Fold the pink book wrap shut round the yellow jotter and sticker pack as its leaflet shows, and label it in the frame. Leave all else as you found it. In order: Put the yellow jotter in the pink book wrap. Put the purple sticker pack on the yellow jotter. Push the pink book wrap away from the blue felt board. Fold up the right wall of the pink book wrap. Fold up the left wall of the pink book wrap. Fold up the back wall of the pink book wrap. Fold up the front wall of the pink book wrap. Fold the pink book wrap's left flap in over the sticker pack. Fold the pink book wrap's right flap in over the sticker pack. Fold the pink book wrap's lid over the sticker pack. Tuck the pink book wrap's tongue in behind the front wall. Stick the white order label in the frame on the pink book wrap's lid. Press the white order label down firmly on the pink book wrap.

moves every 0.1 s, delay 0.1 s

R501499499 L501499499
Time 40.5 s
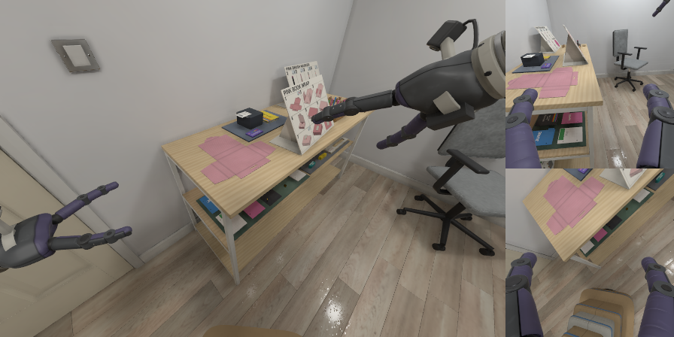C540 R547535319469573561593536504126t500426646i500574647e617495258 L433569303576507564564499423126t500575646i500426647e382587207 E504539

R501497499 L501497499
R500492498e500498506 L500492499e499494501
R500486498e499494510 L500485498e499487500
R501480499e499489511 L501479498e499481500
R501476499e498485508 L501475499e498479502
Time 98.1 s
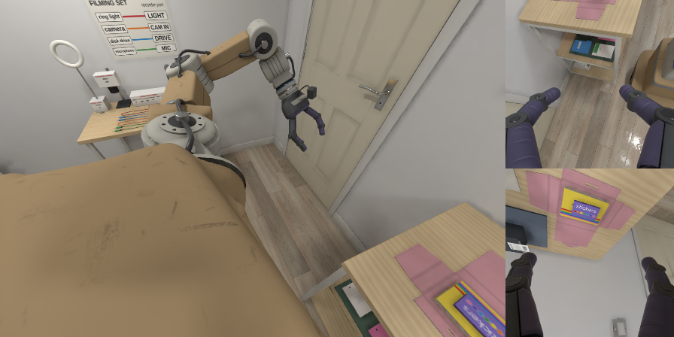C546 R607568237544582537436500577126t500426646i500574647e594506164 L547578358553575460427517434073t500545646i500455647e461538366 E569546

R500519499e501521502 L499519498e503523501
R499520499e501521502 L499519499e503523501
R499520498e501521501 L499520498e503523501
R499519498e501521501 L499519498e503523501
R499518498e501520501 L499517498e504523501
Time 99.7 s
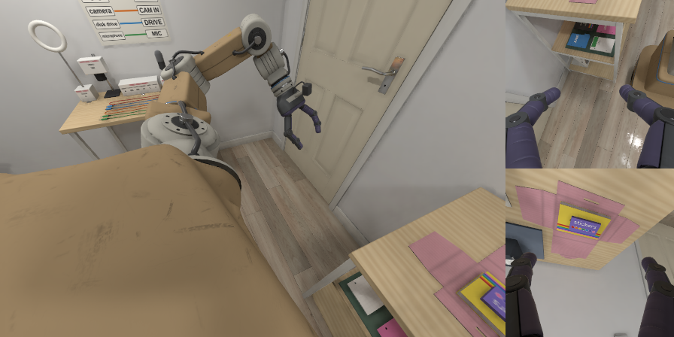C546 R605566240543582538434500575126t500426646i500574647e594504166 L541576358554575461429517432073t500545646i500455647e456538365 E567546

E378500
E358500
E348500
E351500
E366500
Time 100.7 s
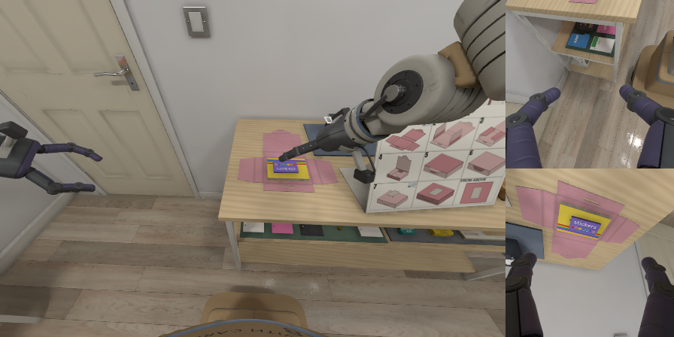C546 R535566328483582555404500470126t500426646i500574647e599504288 L401576318557575534534517407073t500545646i500455647e360538243 E501546

hold
hold
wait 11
R499510517e498503503 L521497497501504500500
R498521536e495509507 L542496496502508501500
R498526546e493517512 L552497496503510501500
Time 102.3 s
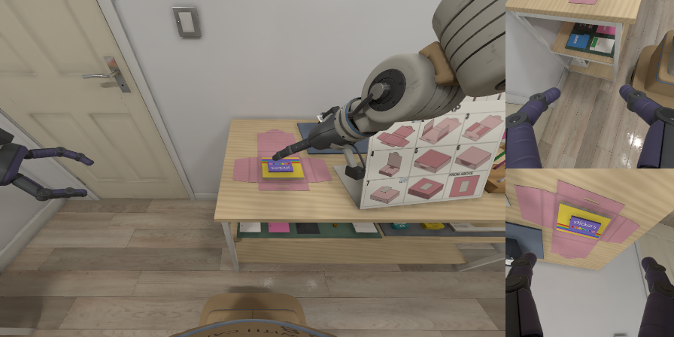C546 R533568331482582555405500468126t500426646i500574647e597505291 L402576316557574535534517407073t500545646i500455647e360538240 E500546

R498527547500500500500 L553496496503510501500
R497527546500500500500 L553496495503510500500
R497527545 L551496495502510500500
R497527546 L552496494502510500500e510504530
R497526545501499500500 L551496495503510500500e510497531
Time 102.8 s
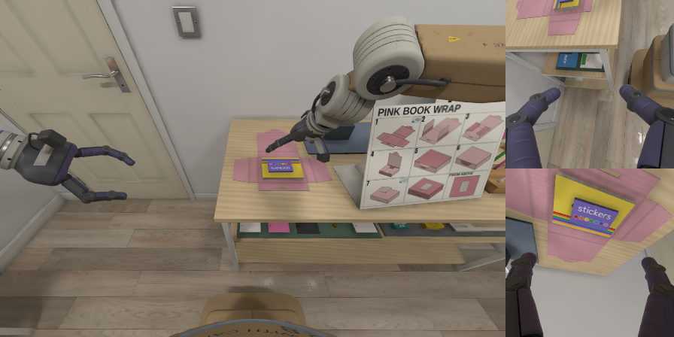C546 R531582356483583553405500469126t500426646i500574647e591515297 L429575314561574527517522404073t500545646i500455647e362542251 E500546

R497527546 L553496495503510501500e515497536
R497524542 L548496495502509501500e518499537
R499515527 L531497496501506500500e512498524
L512498498501503499500e504499507
Le500500502
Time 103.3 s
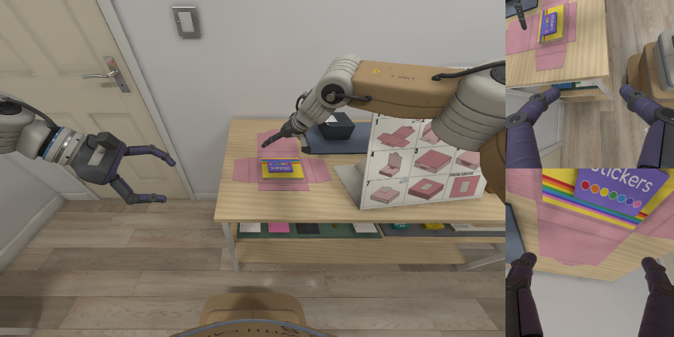C546 R529595377482583553405500468126t500426646i500574647e580526302 L452574312563575520501525403073t500545646i500455647e369541266 E500546

L500498498
hold
hold
R500500500
hold
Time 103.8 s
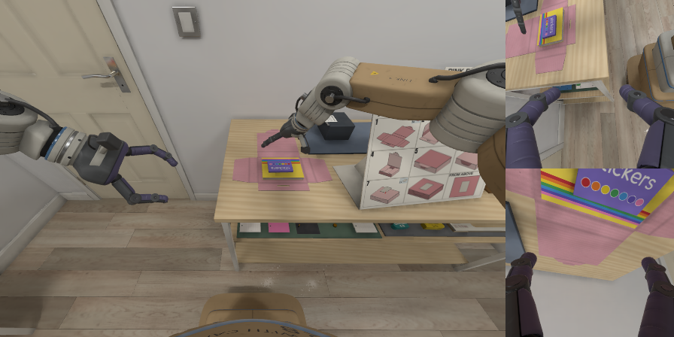C546 R529595377482583553405501468126t500426646i500574647e580526302 L452574312564574520501526403073t500545646i500455647e369541266 E500546

R500499499499500500500
hold
hold
hold
R501512505
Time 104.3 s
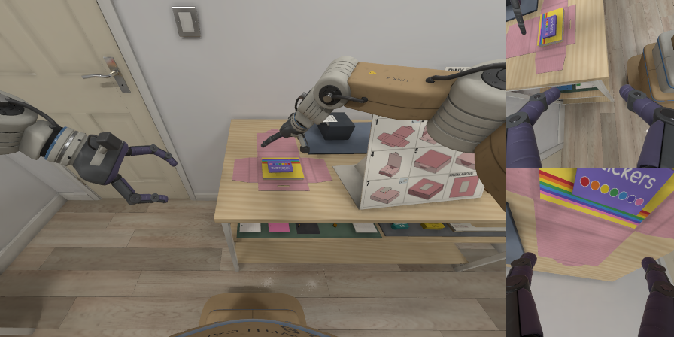C546 R528595377482583553405500468126t500426646i500574647e579526302 L452574312564574520501526403073t500545646i500455647e369541266 E500546

R501525512501501501500
R501532514
R501530513
R501525507
R502522502
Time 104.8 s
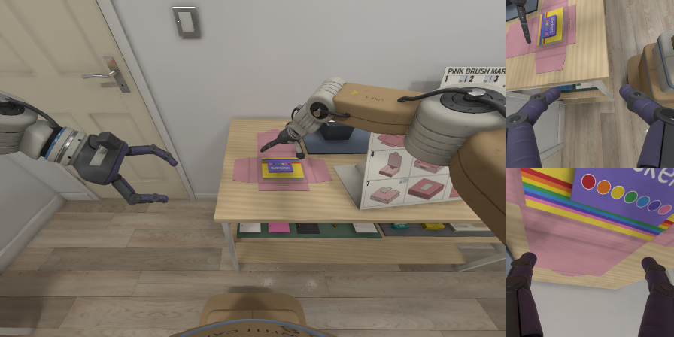C546 R528607383482583553405500469126t500426646i500574647e574535304 L452574312564574520501526403073t500545646i500455647e369541266 E500546

R503517499
R502514497
R497508489
R492508480
R487507472e504498500
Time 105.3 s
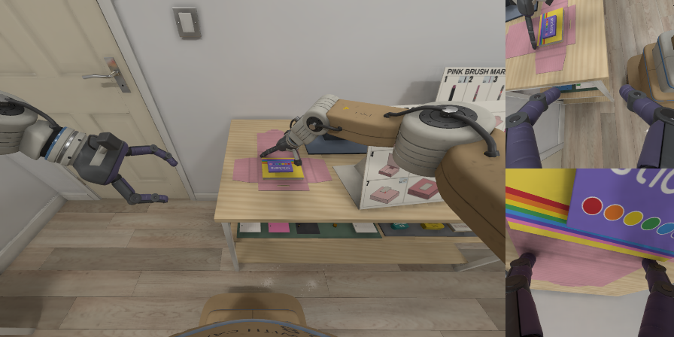C546 R528614384482582555405500469126t500424645i500574647e574540304 L452574312564574520501526403073t500545646i500455647e369541266 E500546

R483507466498500499500t500504502
R481506462497500498500t500505502
R479506459t500506502
R478506459497499498500t500507503
R478506458497499498500t500508503
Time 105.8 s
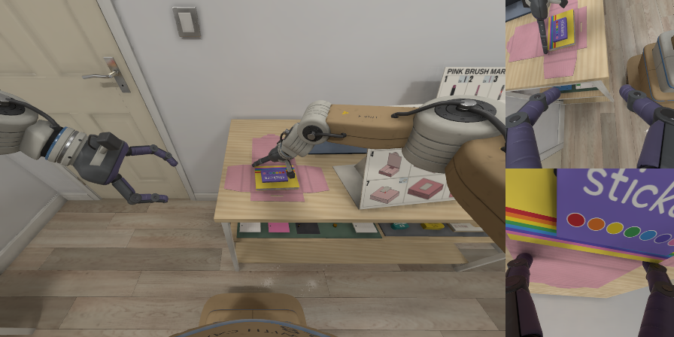C546 R520614368482582554405499470126t500421644i500575646e576537304 L452574312564574520501526403073t500545646i500455647e369541266 E500546

R478506458496499498500t500509504
R478506458496499498500i500498501e480498500
R479506460t500510504e480499500
R481506463497499498500t500511504
R484506469496499498500
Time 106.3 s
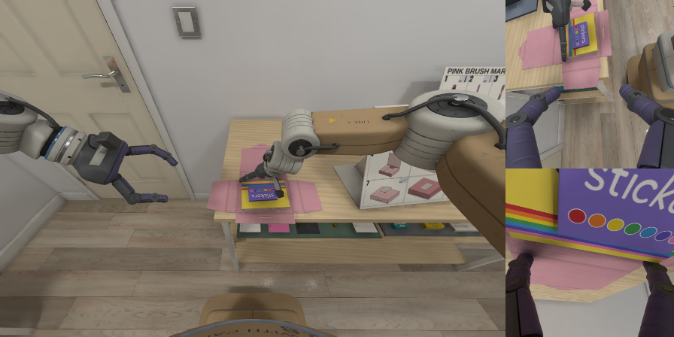C546 R509614349483584551405499470126t500422645i500575646e570536304 L452574312564574520501526403073t500545646i500455647e369541266 E500546

R487506474t500511504i500496502
R491506482t500511504
R497506490498500499500t500512504i500495502
hold
Rt500512504i500494502
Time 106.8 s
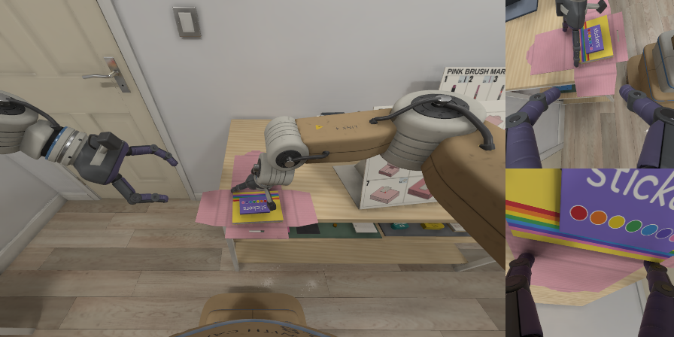C546 R503614340484585549405500469126t500423645i500576646e565536304 L452574312564574520501526403073t500545646i500455647e369541266 E500546

R499506494t500512504
R497506489t500513504i500493503
R495506484i500492503
R496506486
Rt500513504i500491503
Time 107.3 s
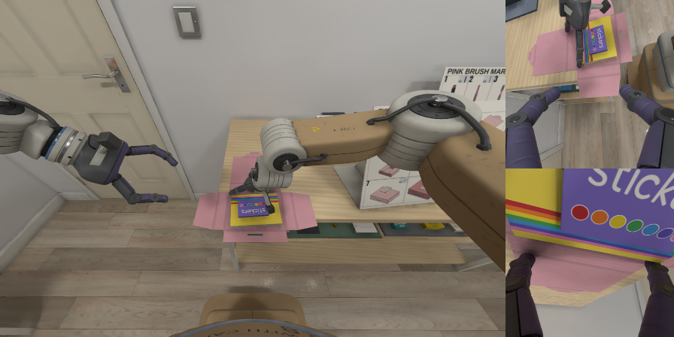C546 R502614337484586549405500469126t500424645i500577645e563536303 L452574312564574520501526403073t500545646i500455647e369541266 E500546

R500506495t500514504i500490503
Ri500489504
R500503496
R500490496i500488505
R501473497499500501500t500514505i500488505e501476498
R503460499500503503500t500503501i500497501e503461495
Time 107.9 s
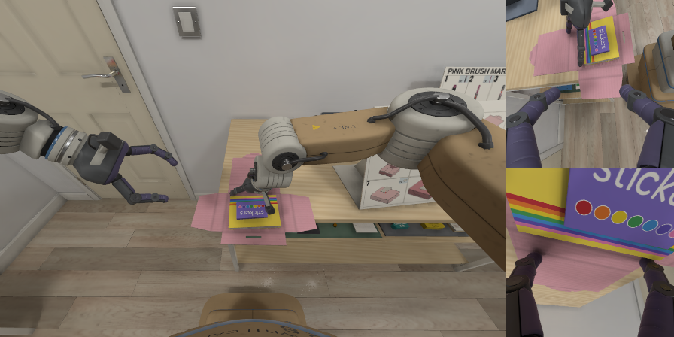C546 R502611336484586548405500469118t500435649i500569648e563535303 L453574312564574520501526403073t500545646i500455647e369540266 E500546

R506457498498507505500t500491498i500505498e508458493
R511461494491515511500t500489496i500507497e519471495
R517466491485523517500t500491497i500506498e532479496
R520473489482527521500e539487496
R520477488482527522500e543495496
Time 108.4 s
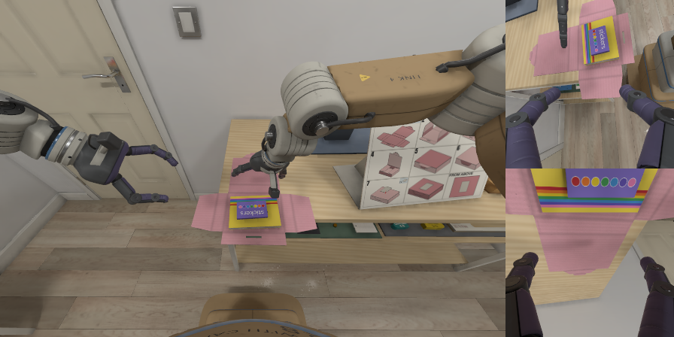C546 R507593334479589541402479495126t500427646i500573647e571518301 L453574312564574520501526403073t500545646i500455647e369541266 E500546

R520480488482527522500
R521482488482528522500 L504500499
R521486487481528522500 L521504502497500501500
R521489487481527522500 L540508506493500502500e528498539
R521492488482526521500 L551511509492500503500e536490544
